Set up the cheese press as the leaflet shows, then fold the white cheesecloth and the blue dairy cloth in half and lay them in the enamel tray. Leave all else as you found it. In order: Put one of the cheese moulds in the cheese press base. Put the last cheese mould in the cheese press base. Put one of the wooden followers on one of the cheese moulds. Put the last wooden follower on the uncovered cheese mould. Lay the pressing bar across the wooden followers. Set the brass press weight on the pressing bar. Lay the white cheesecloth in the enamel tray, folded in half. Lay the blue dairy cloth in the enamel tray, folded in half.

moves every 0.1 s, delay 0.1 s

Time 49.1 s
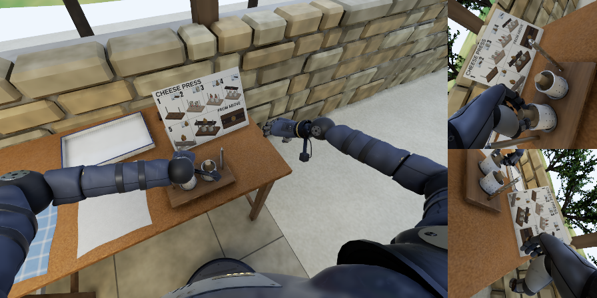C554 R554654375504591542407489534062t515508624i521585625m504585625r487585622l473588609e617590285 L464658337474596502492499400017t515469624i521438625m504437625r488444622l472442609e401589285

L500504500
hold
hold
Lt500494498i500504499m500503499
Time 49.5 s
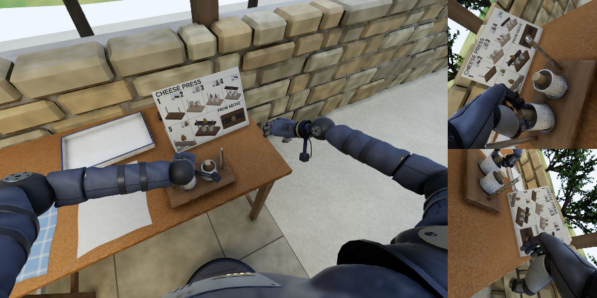C554 R554654375504591542407489534062t515508624i521585625m504585625r487585622l473588609e617590285 L464660337474596502492500400017t515470624i521438625m504437625r488444622l472442609e401590284

Lt500501500i500501500m500501500
Lt500501500i500498500m500498500r500498500l500498500
Lt500502500i500497500m500497500r500497500l500497500
Lt500503500i500496500m500496500r500495500l500495500
Lt500507500i500492500m500493500r500489500l499488500
Li500493500r500486500l499487500
Lm500496500l500490500
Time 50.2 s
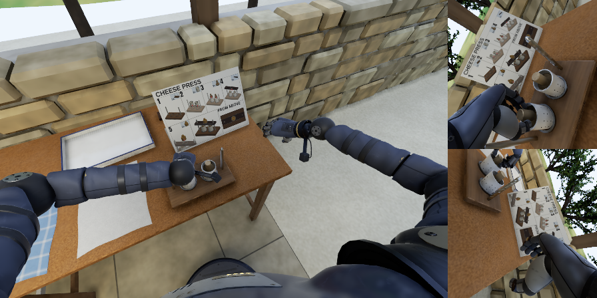C554 R554654375504591542407489534062t515508624i521585625m504585625r487585622l473588609e617590285 L464660337474596502492499400025t514473624i521434625m504433626r488440622l472437609e401590284

R500500500 Li500498500
Lr500499500
hold
hold
R509496501501497500500 L499489500e497491503
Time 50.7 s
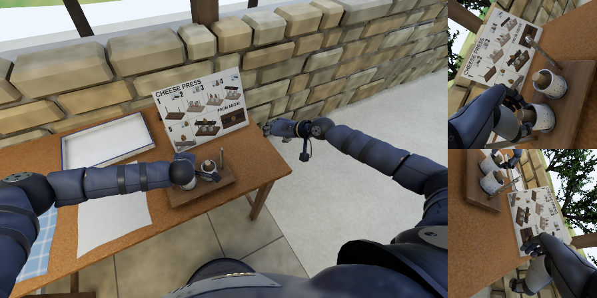C554 R554654375504591542407489534062t515508624i521585625m504585625r487585622l473588609e617590285 L464660337474596502492499400036t514479624i521428625m504428626r488427622l472425609e401590284

R519490502501494500500 L498478500500501499500t501496500i500504500m500504500r500504500l501504500
R531484503502491500500 L495471503499506497500i500502500m500502500
R539481504503488500500 L491469506498511494500t500498500i500503500m500503500l500502500
R543477506503487500500 L488468508497514492500t500497500i500502500l500501500
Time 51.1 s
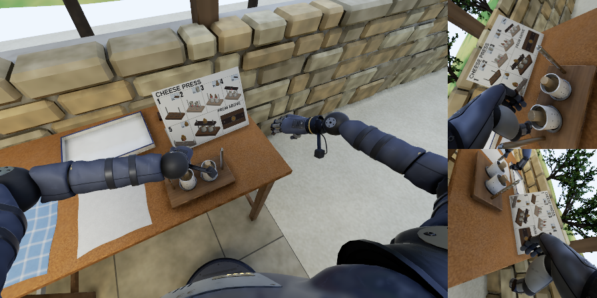C554 R562650376501590544404488526062t515508624i521585625m504585625r487585622l473588609e619587283 L463652337476597502488499401030t515476624i521430625m504430626r488430622l473428609e398585284

R544476506503486500500 L485469509497515490500t501492499i500505499m500503499
R544476506503486500500 L484470510497515490500t500499500i500501500m500501500e472472484
R544478506503487500500 L485470510497516490500t500502500i500499500e477471486
R539481505503488499500 L486470510497516490500m500499500e480473486
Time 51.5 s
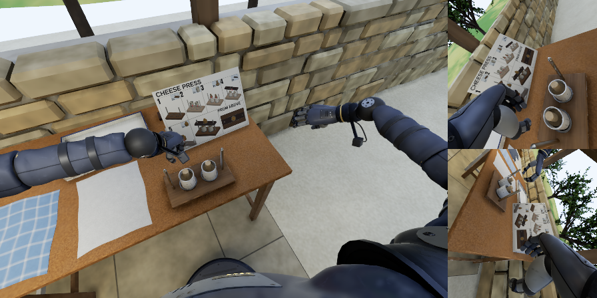C554 R584638379490587548401487503062t515508624i521585625m504585625r487585622l473588609e622584282 L457637342491600502463498407024t515472624i521433625m504433625r488431622l473429609e385574278

R531485504502490499500 L485470510497516490500e484477487
R521489503501493499500 L485470511497516490500e488479490
R513493502500496500500 L484470511497515490500
R506497501 L485470510497515490500
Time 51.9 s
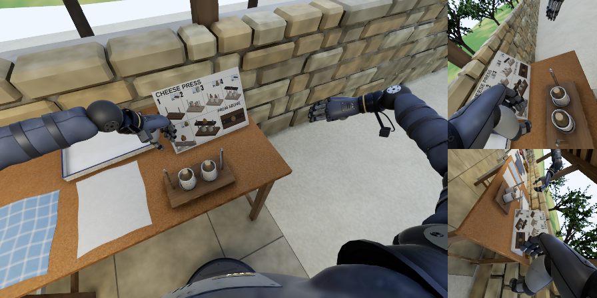C554 R595632381484586549401488490062t515508624i521585625m504585625r487585622l473588609e620582286 L452625346504600498444501417028t515474624i521432625m504432625r488431622l473429609e378563273

R502499500 L486471510497515490500
R500500500500500499500 L489475509498514492500
L491480507498512493500
L494486504498509495500
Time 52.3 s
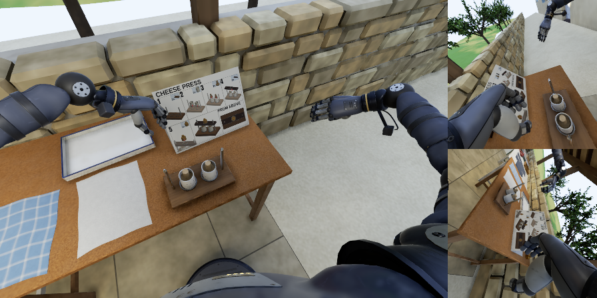C554 R597631381484586548401488488062t515508624i521585625m504585625r487585622l473588609e620581287 L446611350518598492426508433028t515475624i521432625m504432625r488431622l473429609e377561272

L496491503499506497500
L498496501
hold
L500500499
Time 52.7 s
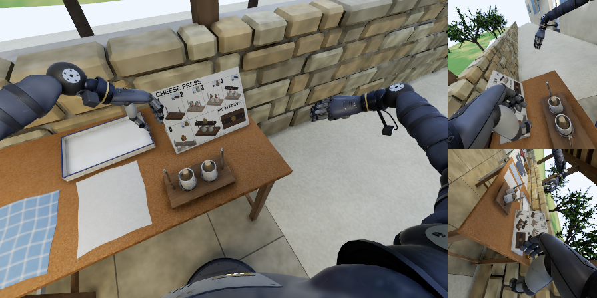C554 R597631381484586548401488488062t515508624i521585625m504585625r487585622l473588609e619581287 L444608351522597489422510438028t515475624i521432625m504432625r488431622l473429609e378562273

hold
hold
B507500499
L500500500500500499500 B518500498
R500501502 B530500497
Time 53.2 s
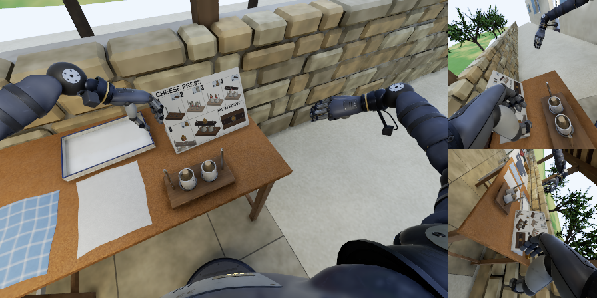C554 R597631381484586548401488488062t515508624i521585625m504585625r487585622l473588609e619581288 L444607352521597489422510438028t515475624i521432625m504432625r488431622l473429609e378562274

B540500495
B550500494
B556500493
B559500493
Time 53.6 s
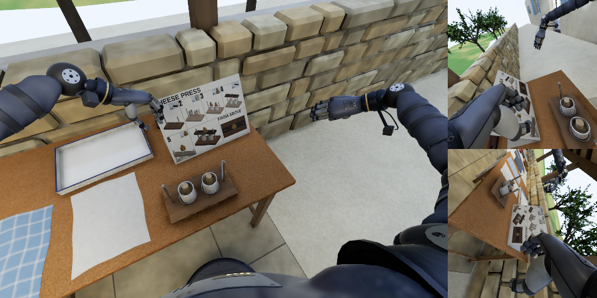C554 R597631381484586548401488488062t515508624i521585625m504585625r487585622l473588609e620581288 L444607352522597489422511438028t515475624i521432625m504432625r488431622l473429609e378562274

B559499492
B558499493
B553500495
B546500497
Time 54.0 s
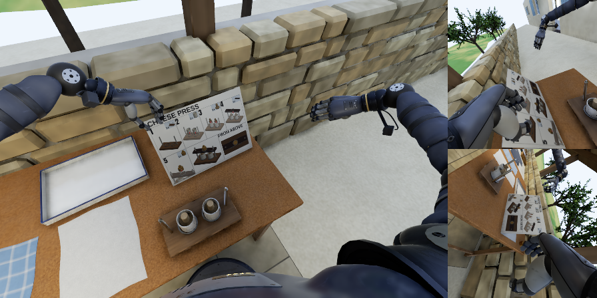C554 R597631381484586548401488488062t515508624i521585625m504585625r487585622l473588609e620581287 L445608351522597489422511438028t515475624i521432625m504432625r488431622l473429609e378562273

B536500496
B525500496
B512500498
B506500505
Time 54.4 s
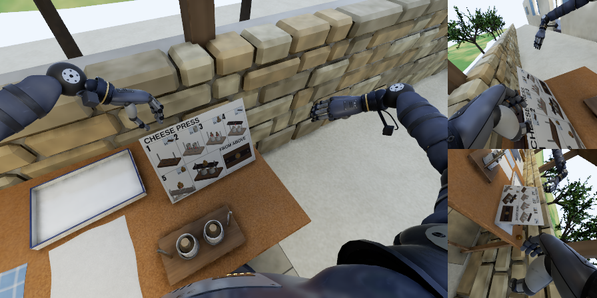C554 R597632380484586548401488488062t515508624i521585625m504585625r487585622l473588609e620581286 L445608351522597488422511438028t515475624i521432625m504432625r488431622l473429609e378562272

B509500519
R499499499 L499499498 B518501536
R495502505 B527501551
L494505507 B533502560
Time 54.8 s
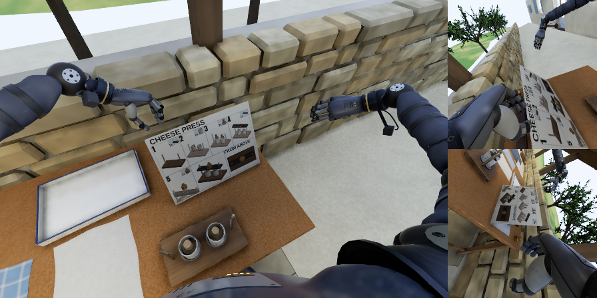C554 R596631382483586549401488488062t515508624i521585625m504585625r487585622l473588609e618581290 L444607352522597489422511438028t515475624i521432625m504432625r488431622l473429609e376563276

R496502506 B535502564
B534502562
B530501554
B523501542
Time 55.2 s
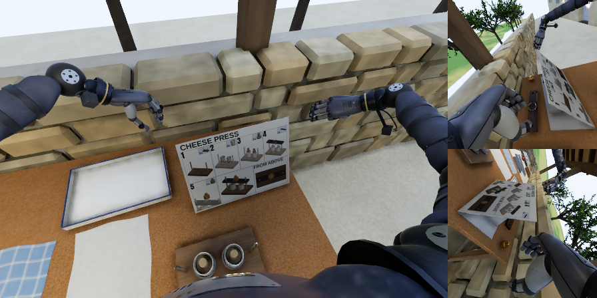C554 R596632381484586548401488488062t515508624i521585625m504585625r487585622l473588609e620581286 L444608351522597488422511438028t515475624i521432625m504432625r488431622l473429609e378562271

B514501528
R503499498
R504499497 L503498499
hold
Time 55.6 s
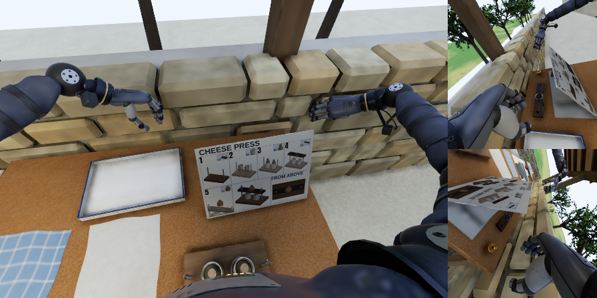C554 R597632381484586548401488488062t515508624i521585625m504585625r487585622l473588609e620581287 L444608351523597489422511438028t515475624i521432625m504432625r488431622l473429609e379562272

L502498498
hold
hold
hold
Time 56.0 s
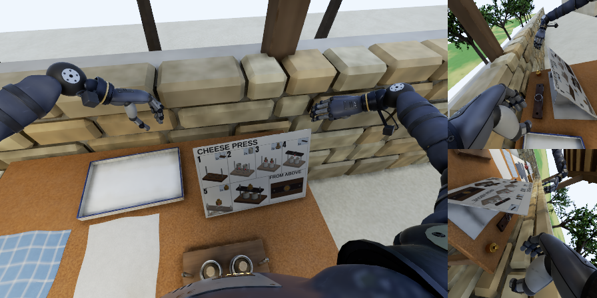C554 R597631381484586548401488488062t515508624i521585625m504585625r487585622l473588609e619581288 L444607352522597489422511438028t515475624i521432625m504432625r488431622l473429609e378562274

hold
hold
R501500499 L501500499
R500504500e500505500 L500505500e500505500
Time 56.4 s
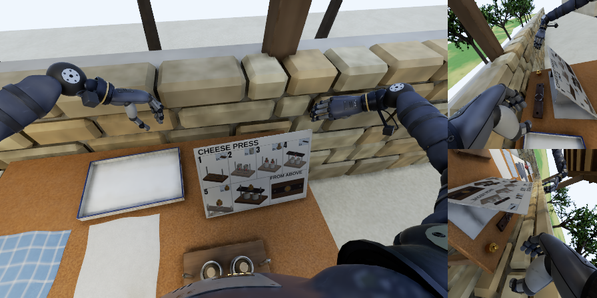C554 R597631381484586548401488488062t515508624i521585625m504585625r487585622l473588609e619581287 L444608351522597489422511438028t515475624i521432625m504432625r488431622l473429609e378562273

R499512501e500512500 L499512501e500512500
R499519500e500519500 L499519500e500518500
R500523500e499522500 L500523500e500522500
R500525500e499522501 L500525500e500523500
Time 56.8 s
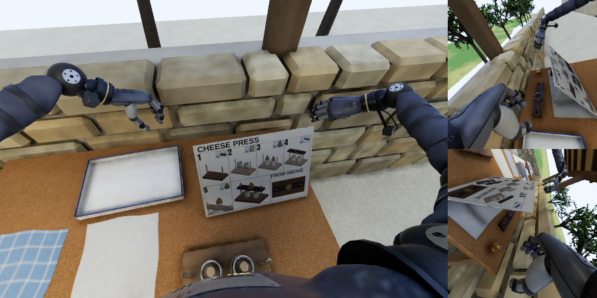C554 R597632381484586548401488488062t515508624i521585625m504585625r487585622l473588609e619582287 L445608351522597489422511438028t515475624i521432625m504432625r488431622l473429609e378562273

R500523500e500522500 L500523500e500522500
R500523500e500522500 L500522500e500522500
R500522499e500522500 L500522500e500522500
R500520500e500521500 L500521500e500521500
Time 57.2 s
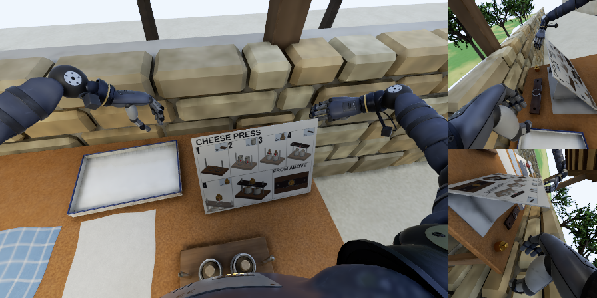C554 R597633381484586548401488488062t515508624i521585625m504585625r487585622l473588609e619582288 L444609352522597489422511438028t515475624i521432625m504432625r488431622l473429609e378563273

R500520500e500521500 L500520499e500521500
R500520500e500521500 L500519499e500521500
R500516499e501519499 L500515500e500518500
R499508500e502512499 L500509500e500512500
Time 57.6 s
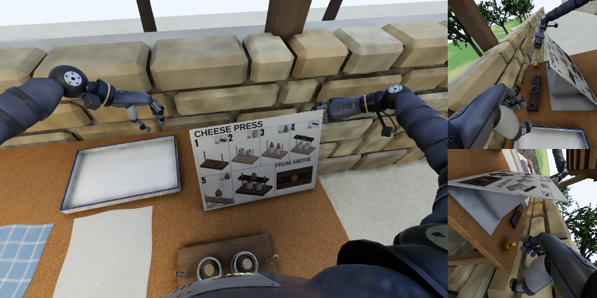C554 R597633381484586548401488488062t515508624i521585625m504585625r487585622l473588609e619582288 L444609351522597489422511438028t515475624i521432625m504432625r488431622l473429609e378563273

R500502500
hold
hold
hold
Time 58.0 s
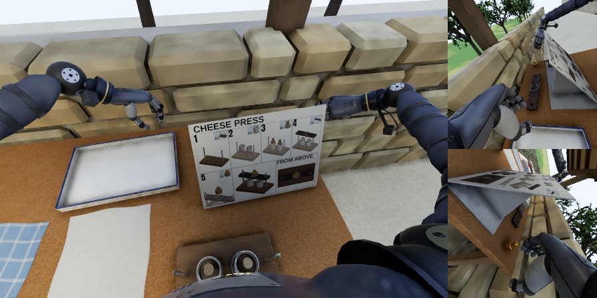C554 R597631381484586548401488488062t515508624i521585625m504585625r487585622l473588609e620581287 L445607351522597489422511438028t515475624i521432625m504432625r488431622l473429609e378562273

hold
R491501502 L505506503
R481501505 L512514506
R471504509 L520522511500501500500
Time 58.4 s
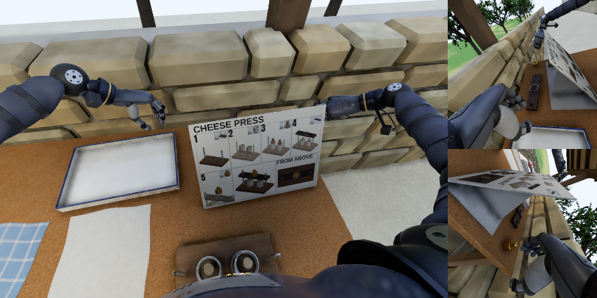C554 R594631382484586548401488488062t515508624i521585625m504585625r487585622l473588609e619581288 L446609352522597489422511438028t515475624i521432625m504432625r488431622l473429609e378563274

R463507512 L525528515
R460513513 L528533516
R461517512 L530534516500501500500
R467517509 L531534516e529515521
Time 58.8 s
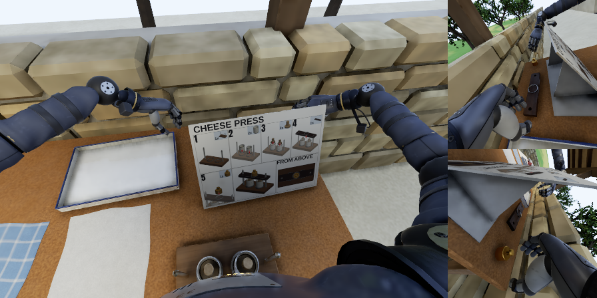C554 R578636387484586548401488488062t515508624i521585625m504585625r487585622l473588609e614585292 L457622358522597488421510439028t515475624i521432625m504432625r488431622l473429609e387569282

R475515507 L530533516
R484512505 L529532515501501501500
R490508502 L528532515
R495504501 L524527513
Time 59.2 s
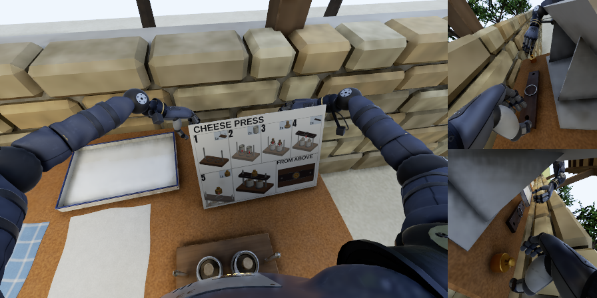C554 R568642390484586548401488488062t515508624i521585625m504585625r487585622l473588609e608590296 L471637366521597488420510440028t515475624i521432625m504432625r488431622l473429609e401577290

L520522510
L514515507
R500500499500501500500 L508509504
L503504502
